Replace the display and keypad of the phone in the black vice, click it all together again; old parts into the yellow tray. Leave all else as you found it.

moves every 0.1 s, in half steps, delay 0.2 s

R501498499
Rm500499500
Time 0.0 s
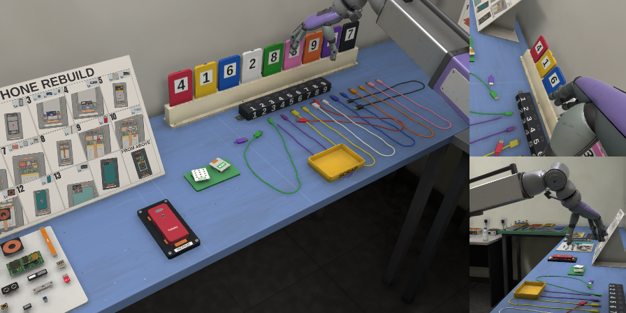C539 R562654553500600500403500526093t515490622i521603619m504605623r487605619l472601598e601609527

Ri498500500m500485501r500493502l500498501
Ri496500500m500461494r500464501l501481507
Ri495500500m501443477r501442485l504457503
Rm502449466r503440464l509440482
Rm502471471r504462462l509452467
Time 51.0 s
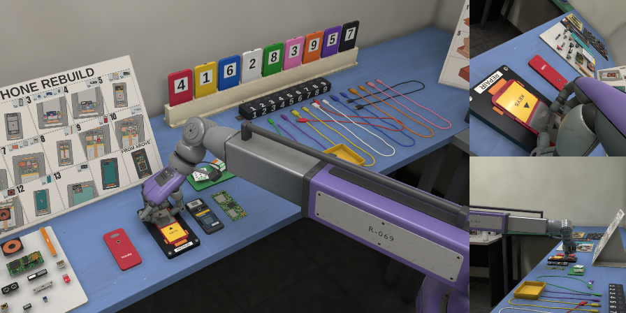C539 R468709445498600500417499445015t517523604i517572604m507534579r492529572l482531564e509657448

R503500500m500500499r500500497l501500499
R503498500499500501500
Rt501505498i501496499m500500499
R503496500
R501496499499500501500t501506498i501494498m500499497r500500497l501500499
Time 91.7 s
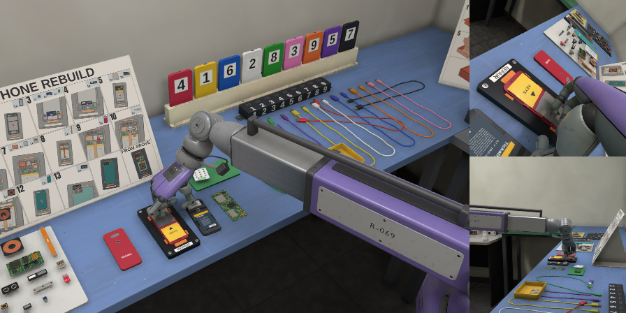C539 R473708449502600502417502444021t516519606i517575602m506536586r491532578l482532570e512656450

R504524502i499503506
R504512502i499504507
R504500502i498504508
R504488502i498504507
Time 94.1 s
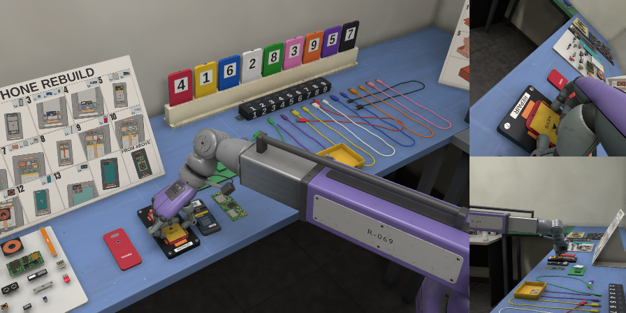C539 R475709434499600500417499444018t517522605i517574605m506536586r492531579l481532571e516656438

Rt501505499
Rt500502500i500498499r500500499l501500500
Rt500504499i500497498m500499497r500499497l501500497
Rm500498496r500499496l502499496
Ri501496499m500498496r500499496
Rt500505499m500498496r500499496l501499496
Ri501496499m500498496r500499496
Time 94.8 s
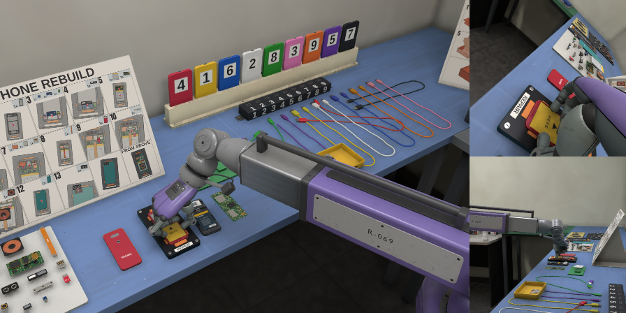C539 R475709434499600500417499444016t517523604i517572604m507535583r492530575l483531567e516656438

Rt501506498i501495499m500499496r500499496l501500497
Rt501507498i501494499m500499496r500499496l501500497
Rt501508497i501493498m500499496r500499496l501500497
Rm500499496r500499496l501500497
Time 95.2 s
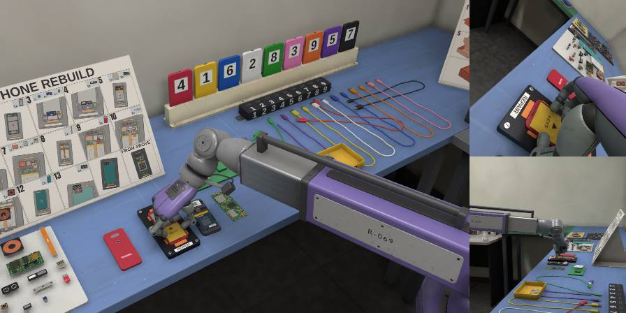C539 R475709434499600499417499444014t517523605i518572604m507533578r492529571l483531563e516656438

R503498500499500501500m500499496r500499496l501500497
hold
R503496500499500501500m500500497r500500497l500500498
hold
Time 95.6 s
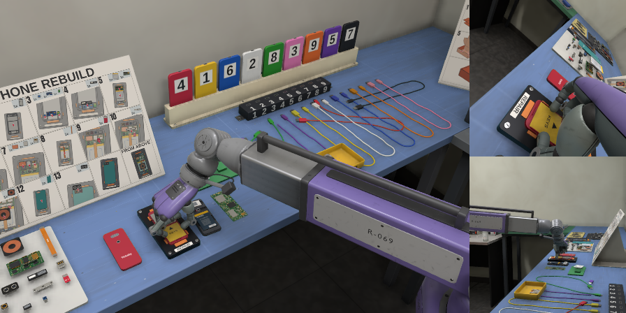C539 R475709434498600499417498444014t517523605i517572605m507532573r492528567l483531559e517656438

R501496499499500501500
R501494499t501507498m500501498r500501498
R501494499500500503500t501506498i501494498l501500499
Rr500501498
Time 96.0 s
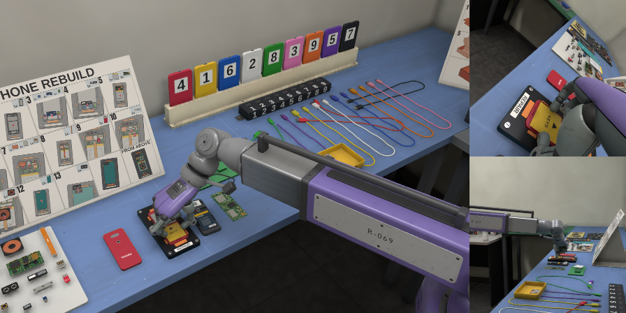C539 R475708434497600498417496444014t517524604i517572605m507532571r492528565l483531557e517656438

R501498501t500506498r499500498
R501496501
hold
R501496499
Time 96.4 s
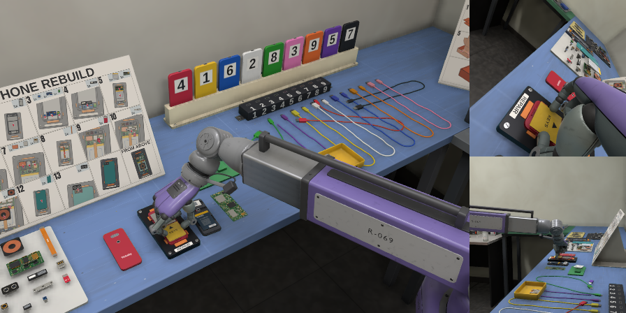C539 R475708435496600498417496444014t517524604i517572605m507533570r492529564l483531556e517656439

Rt500505499
hold
R503496500
hold
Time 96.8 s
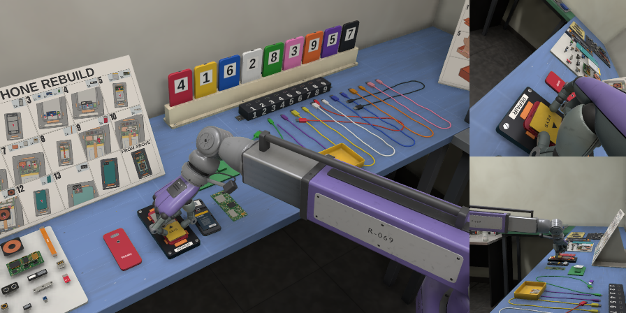C539 R475707434496600498417496444014t517523604i517572605m507533570r492529564l483531556e517656438

R501496501
R500496500
R500494500
R501490499i500495498
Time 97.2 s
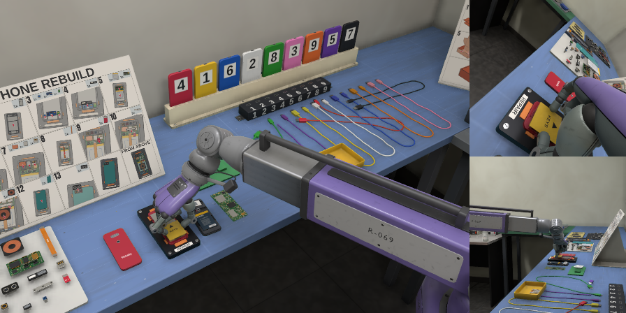C539 R475707435496600498417496444014t517523605i517572605m507533570r492529564l483531556e517655439

R503488500
hold
hold
R500498500
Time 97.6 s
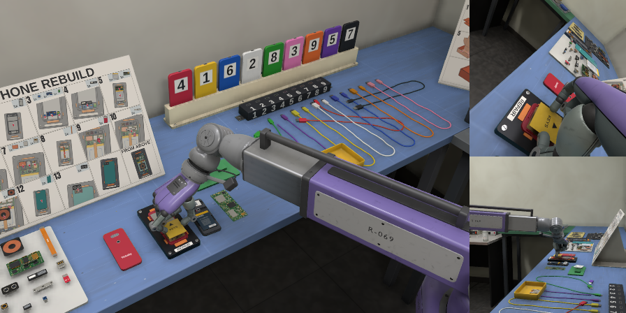C539 R475705434496600498417496444014t517523604i517572605m507533570r492529564l483531556e518654438

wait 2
R504492502
R511486506t500504499l500500501
R526484517500502500500m500500501
R541488527500506500500r500501499l501500502
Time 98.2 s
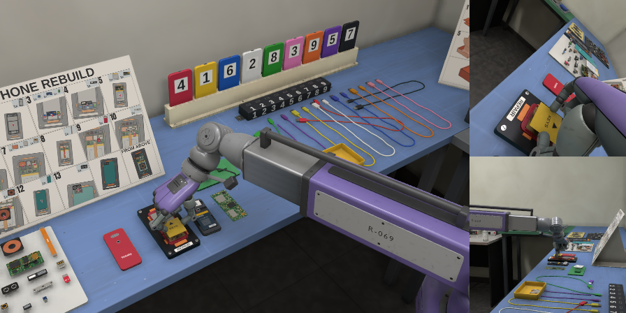C539 R476704435496600498417496444014t517523605i517572605m507533570r492529564l483530556e518653439

R558492537500506497500
R565498541502506496500
R556510538503506497500m500500501r500500499
R545522529501506499500
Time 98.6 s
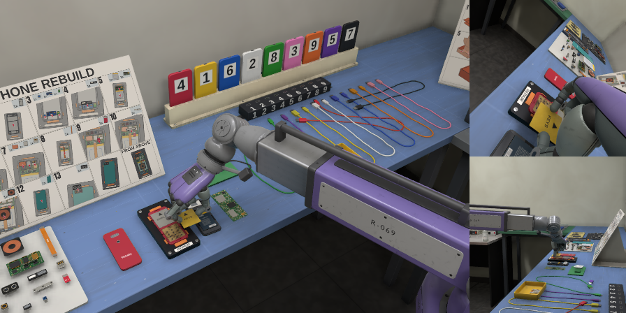C539 R487702442498600498415497447014t517523605i517572605m507533571r492529564l483530557e528651443

R526528517
R512528508m500500501l501501502
R504524502
R503516500t500503500i501497499r499500500l500500501
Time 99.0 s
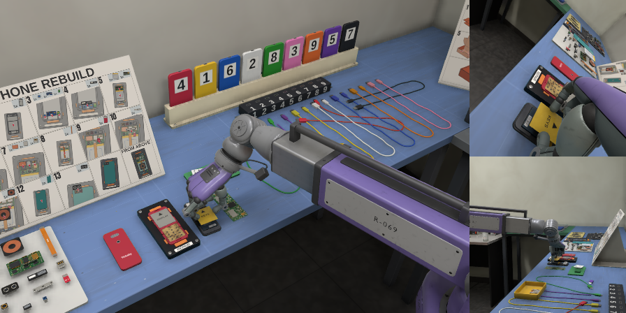C539 R493708446498600499414498450014t517523605i517572605m507533572r492529565l483531557e533656446

R500506500t500501500i500499500r500500499
R500498500t500499500i500501500m500500499r500500499l500500499
R500496500
R500494500t500498500i500502500
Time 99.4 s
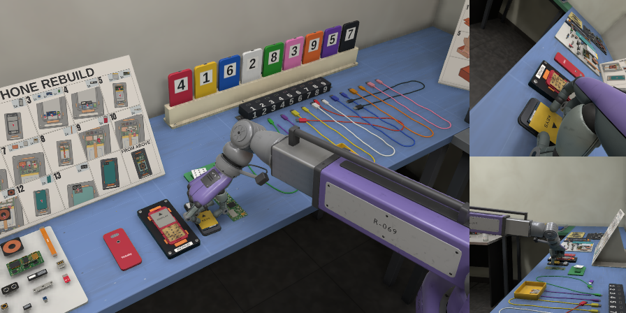C539 R493710446498600499414498450014t517523605i517572605m507533572r492529565l482531558e533657446

hold
Rt499497501i499504500
Rt499497501i499503500m500501506r500500504l500499504
Rm500502510r500499506l500500505
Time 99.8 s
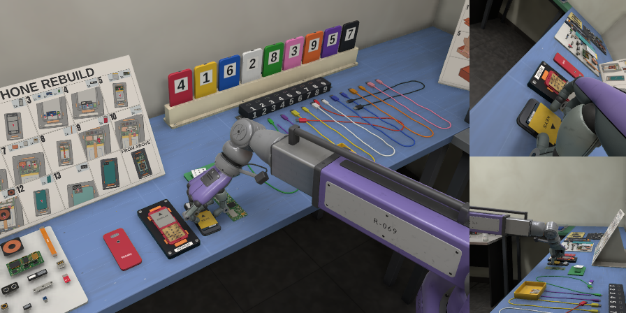C539 R493709446498600499414498450017t517521605i517575605m507533571r492529564l482531557e533657446

R501498499m500502511r499501509l500501507
R501490499m500502508l500501505
R499480499t500502499i500499500m500502506r499503508l500502509
R486468491t500501500r500502505
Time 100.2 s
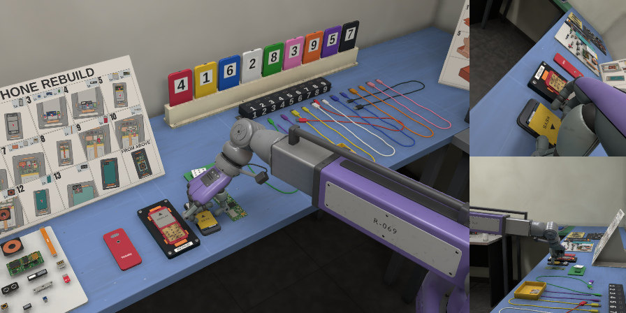C539 R493709446498600499414498450022t516519606i516577605m507535583r492529573l482531564e533656446

R471464480499498501500t500504499i500496499m500500501r500501501l500501503
R453474467499494501500t500502499i500498500m500501501r500500501l500500502
R440490458499492501500t500502499r500500499l500500501
R437504457498492504500t501500500i500500501r500500501
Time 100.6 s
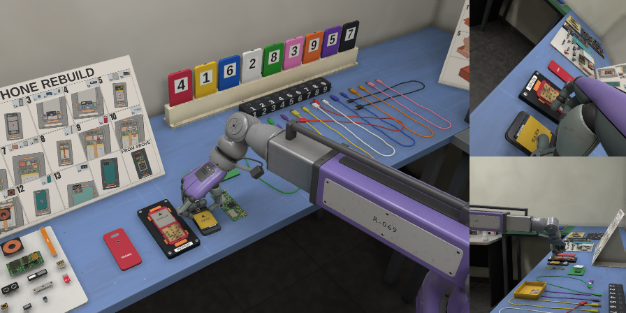C539 R487703442498600499415497448018t516522605i517574604m507536586r492531578l482532569e528651443

R445510464498494504500
R466518477t500499500
R484524488r500500499
R496524496
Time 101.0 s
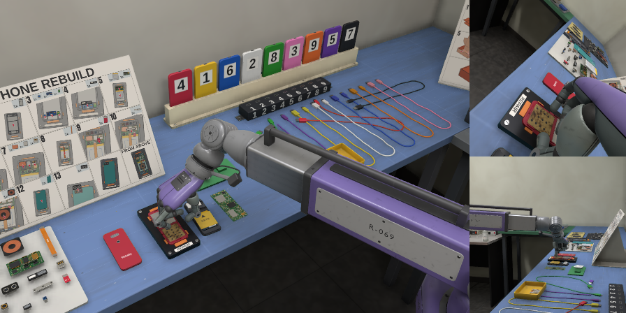C539 R476706435497600498417496444018t517522605i517574605m507537587r492531579l482532570e518654439

R500518497
hold
hold
Rt500502500i500498500
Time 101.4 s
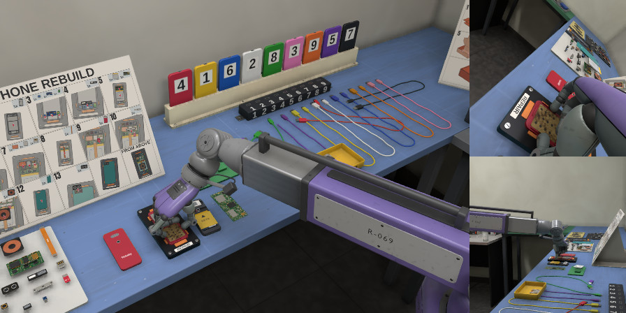C539 R475709434496600498417496445019t517522605i517574605m507537587r492531578l482532570e517657438

Rt501505500i501495500
hold
Rt500501500i500495500
Rt500500499i500498499m500499500
Rt500503498i500497498m500498496r500499496l501500497
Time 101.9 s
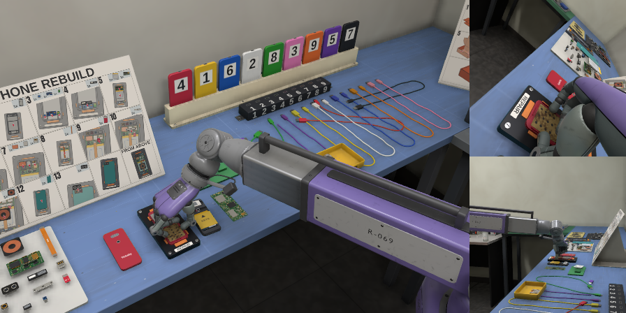C539 R475709434496600498417495445015t517524605i518571606m507537587r492531578l482532570e518657438

Rt500502499i500499499l501499496
Rt500503499i500497499m500498496r500499496
Rm500498496r500499496l501499497
Rm500499496r500499496l501500497
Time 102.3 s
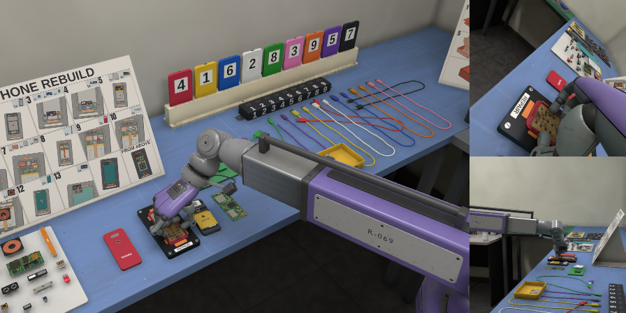C539 R475709434496600498417495444014t517524604i517571605m507535583r492531575l482532567e518657438

Rr500499496
hold
R501496501
R501492501
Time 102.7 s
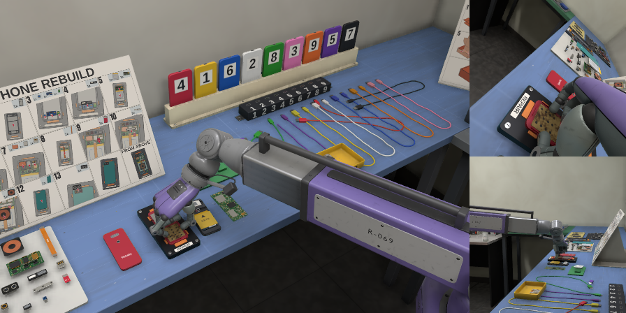C539 R475709434496600498417495444013t517524604i517571605m507534579r492529571l483531563e518657438

R501488499
R501486499
R501484499
R501484501
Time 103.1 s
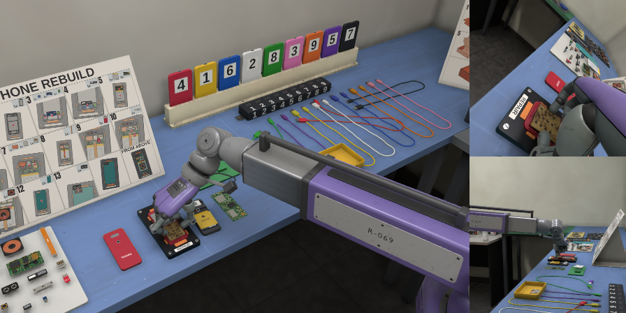C539 R475707434496600498417495444013t517524604i517571605m507534579r492529571l483531563e518655438

hold
hold
R501498499
hold
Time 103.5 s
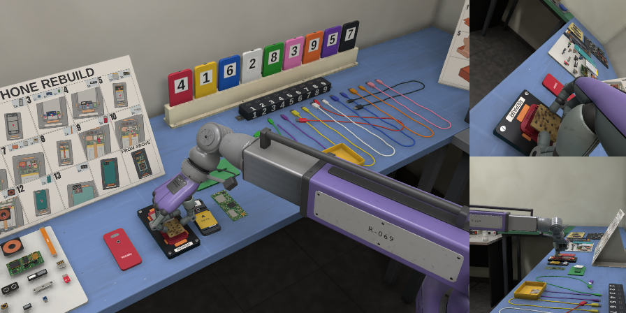C539 R475705434496600498417496445013t517524604i517571605m507534579r492529571l483531563e518654438

R503496500
R506490503
R511482506
R528476515
R547474528
R565478538
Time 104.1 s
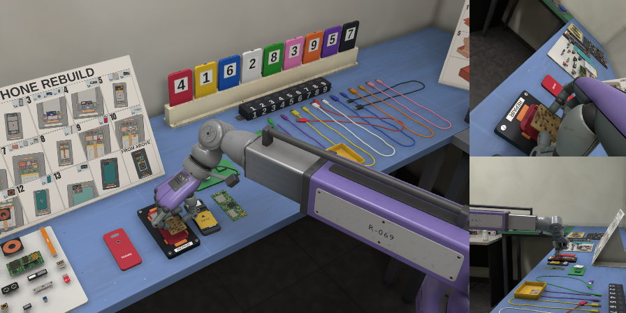C539 R478702436496600498417496444013t517524604i517571605m507534579r492529571l483531563e520651439

R573484544i501496499m500500499r500500498
R583488549t500503499i501495498m500500498r500500497l501500500
R592490554500498497500t500504499i501494498m500499497l501500498
R595494557m500499496r500500496l501500497
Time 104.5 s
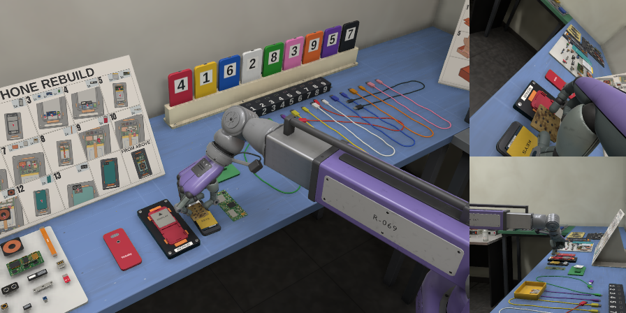C539 R493698445496600498417495445013t517524604i517570605m507534578r492529570l483531563e533649446

R596496558t500505498i501493497m500499496r500499496l501500497
R596498558501500499500t500506498m500499496r500499496l501500497
R596500558503500497500m500500496r500500496
R596500558
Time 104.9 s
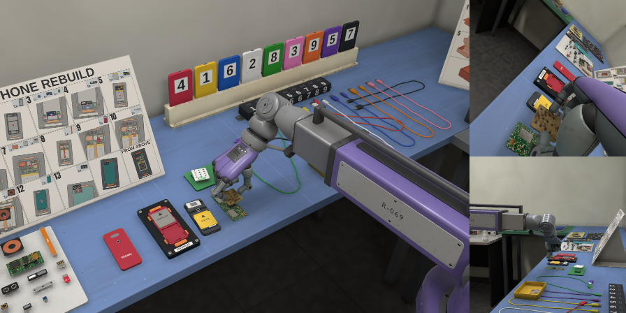C539 R512697456496600498417496444012t517524605i517570605m507532573r492529567l483531559e549648455

R596500558m500500498l500500499
R596500558500500497500
R596500558502500496500
R596500558
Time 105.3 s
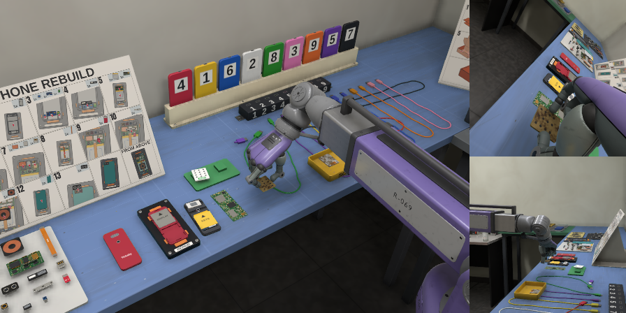C539 R533698468497600498417496444012t517524605i517570605m507532570r493529564l483531557e566647465

R596500558
R596502558500500497500
R595502557
R592504557502500496500
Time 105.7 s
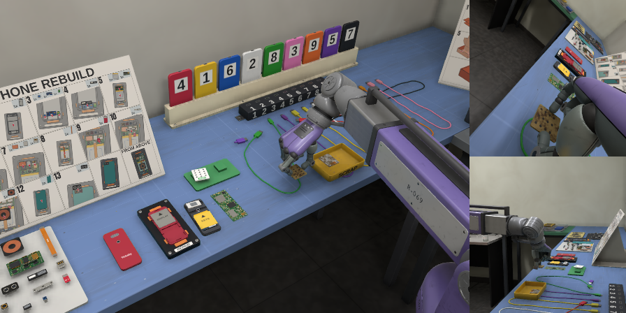C539 R553698480498600499417498444012t517524605i517570605m507532570r493529564l483531557e582647475

R585504552
R573506544
R559506535
R548508529
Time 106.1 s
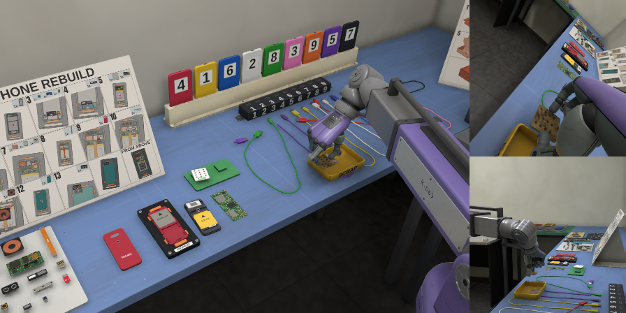C539 R571699490499600499417499444012t517524605i517570605m507532570r493529564l483531557e596648485

R543510526t500504498i501495498r499500499
R532512520t500502499i501496499m500500502r499501500l501500502
R519512512501500499500m500501504r499501502l501500504
Rm500501505r500501503l501500505
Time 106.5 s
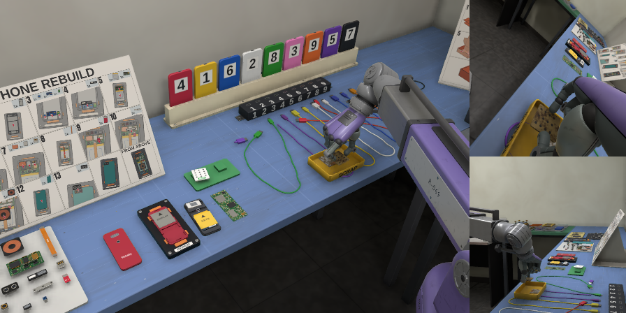C539 R580701496499600499417499444012t517524605i518570605m507532571r492529564l483531557e603650490

R503502500m500501505r500500503
hold
hold
Rm500500501l500500502
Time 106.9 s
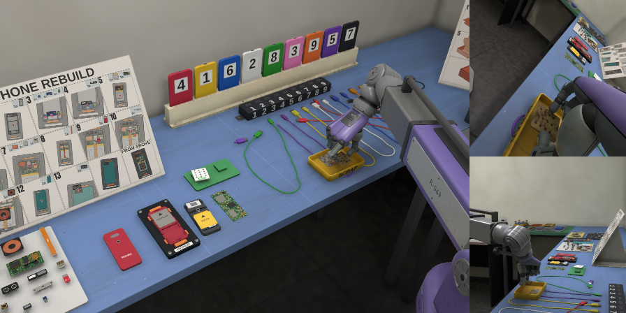C539 R581702497500600500417500444013t517524605i518570606m507533577r492529569l483531561e604651490

hold
R499498499
hold
R497498500
hold
R499500499
hold
R499504501
